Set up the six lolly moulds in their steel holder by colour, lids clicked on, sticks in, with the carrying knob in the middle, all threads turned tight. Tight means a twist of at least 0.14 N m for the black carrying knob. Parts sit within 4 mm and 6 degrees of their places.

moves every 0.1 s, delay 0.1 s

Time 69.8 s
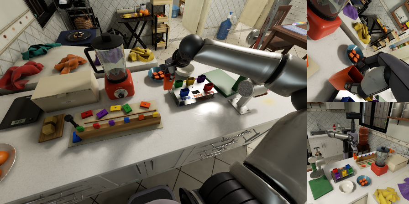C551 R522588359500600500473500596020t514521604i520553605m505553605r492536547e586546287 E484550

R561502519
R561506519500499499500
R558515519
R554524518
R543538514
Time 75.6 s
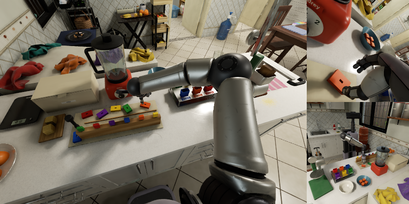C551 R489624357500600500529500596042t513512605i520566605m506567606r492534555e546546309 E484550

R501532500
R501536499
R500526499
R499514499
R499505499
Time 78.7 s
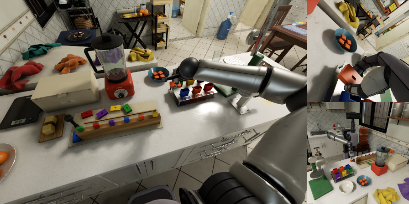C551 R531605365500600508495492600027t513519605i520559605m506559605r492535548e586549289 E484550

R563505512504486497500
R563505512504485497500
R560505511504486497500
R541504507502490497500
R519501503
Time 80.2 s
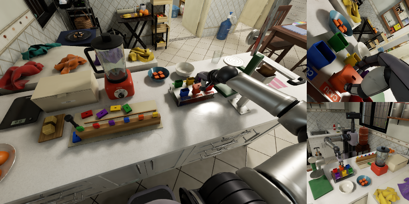C551 R562614372502599516471485595027t513519605i520559605m506559605r491536547e601569276 E484550

R500501503492500501500
R499502502490500501500
R498502501489500501500
hold
hold
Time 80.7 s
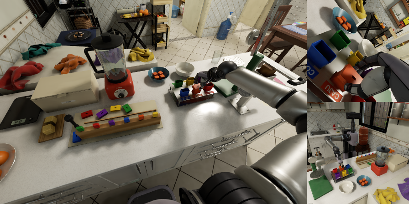C551 R563616373500600503471497596027t513519605i520559605m506559605r491536547e598564280 E484550

hold
R499499499
hold
hold
R499501499499500500500
R499503498
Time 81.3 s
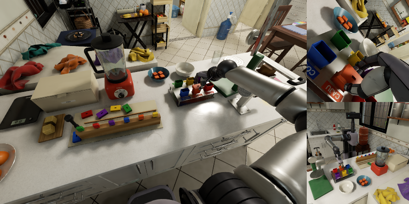C551 R562616373500600502471498596027t513519605i520559605m506559605r491536547e597563281 E484550

R499504498
R499506498
hold
hold
hold
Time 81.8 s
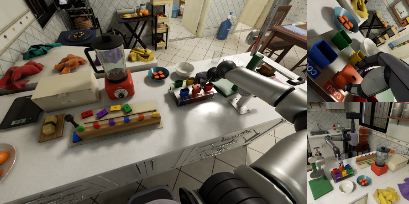C551 R562616373500600502471498596027t513519605i520559605m506559605r491536547e597563281 E484550

R500503499t501515496i500493498m499492497
R500501499t500499500i500499500m500499500
R499499500t500498500i500502500m500501500
R499493499t500498500i499503500m500503500
R496474499t500497500i500504500m500504500e500498500
R491453498500502500500t500493500i500507500m500508500r500499502
R479445495500507500500t500495500i500505500m500505500r500499504
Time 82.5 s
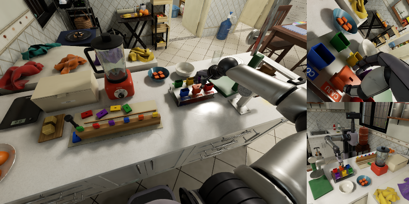C551 R561609372500600501472499596037t513514605i520564606m506564606r491536547e597562281 E484550

R465450491500512500500t500497500i500503500r501499504
R452467488499517500500r501499505
R443485487499520500500t500501500r500499505
R439502486499522500500
R437512486500523500500e464469523
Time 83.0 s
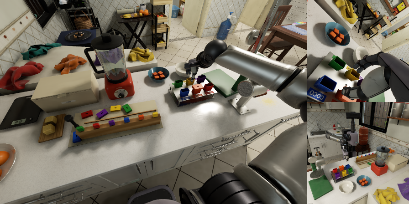C551 R541596368500600500497500600042t513512605i520567605m506567606r491534554e589548285 E484550

R437518485500523500500r500500501e457473527
R437520485500522501500
R438522485500522501500
R439522485500522501500
R439522485500523500500e434493527
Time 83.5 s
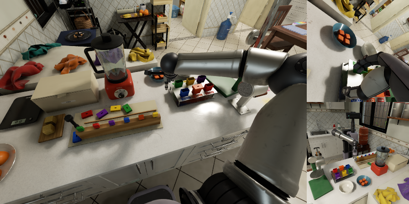C551 R513605361500600500531500595042t513512605i520567605m506567606r491534555e565537298 E484550

R439522485500522500500e432501524
R439522486500522500500e431507521
R439522486500522501500e430512516
R438522485500522501500e429518511
R438522484500522500500e429525506
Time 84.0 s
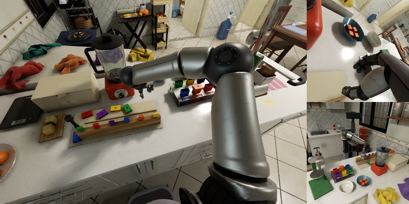C551 R489614356500600499559501581042t513512605i520567605m506567606r491534555e540539306 E484550

R438521484500522500500e430531501
R442520485500520500500e435534496
R460514489500514500500
R481507494
hold
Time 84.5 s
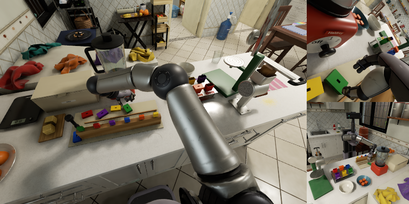C551 R466623350501600499580500560042t513512605i520567605m506567606r491534555e512551306 E484550

hold
hold
hold
hold
R500517500501500501500
